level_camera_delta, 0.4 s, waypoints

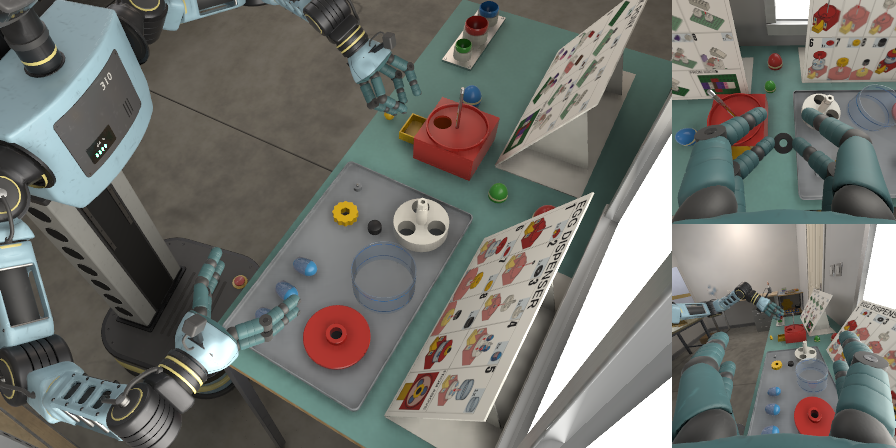R -171 730 383, 52 7 85, 84 13 -53, 112, tips 19 -66 131, 19 66 131, -19 66 131, -19 -66 131. L 68 840 832, 61 67 -41, -55 0 -83, 35, tips 19 26 131, 19 -26 131, -19 -18 130, -19 17 130. Base. Camera 1061, -6 83 55, 100 7 0

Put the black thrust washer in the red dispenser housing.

R500500500 L622500561500466499499i500500500m500504499r500496499 B500500500
